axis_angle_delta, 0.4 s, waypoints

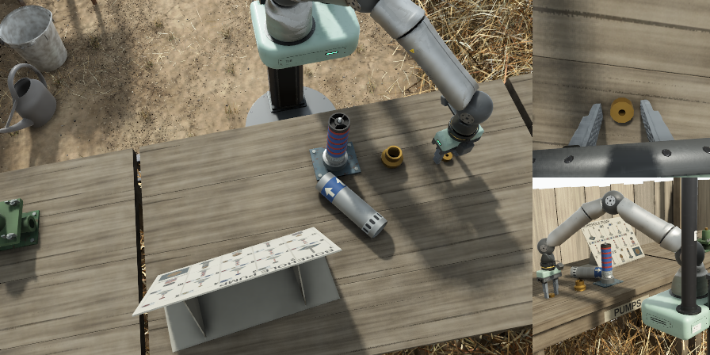R 571 334 14, 0 0 -100, -21 98 0, 48. Base. Camera 1102 -170 1124, -45 1 -89, 17 98 -8

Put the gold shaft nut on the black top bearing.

position: 0.0 0.0 0.1; rotation: 0.83 -0.55 0.01 0.2; gripper: 1.2
base: 0.0 0.0 0.0
